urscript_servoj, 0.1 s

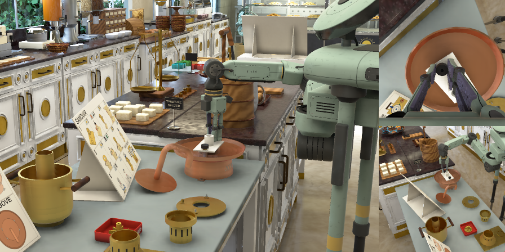R joints 74 112 -79 108 -65 93 147, 655 -111 122, 0 0 -100, -94 33 0, 24. Torso joints 551. Base. Camera -338 1616 668, 52 -82 -25, -84 -54 0
servoj([1.2835, 1.9628, -1.3712, 1.8935, -1.1346, 1.6240, 2.5737])
rq_move(203)
set_torso([0.551])
set_base([0.000, 0.000, 0.0000])

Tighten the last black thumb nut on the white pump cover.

servoj([1.2903, 1.9861, -1.3850, 1.8948, -1.1214, 1.6037, 2.7012])
rq_move(182)
set_base([0.000, 0.000, 0.0004])
